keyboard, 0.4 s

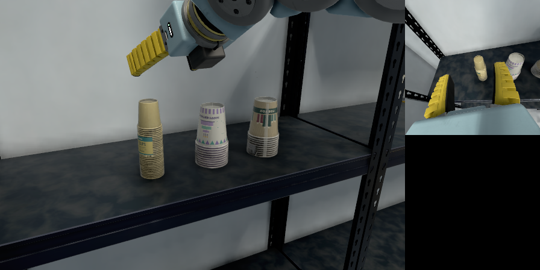R -59 71 505, -48 50 72, 83 0 56, 78. Camera 316, 0 35 94, 100 0 0

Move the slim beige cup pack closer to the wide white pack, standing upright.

esc
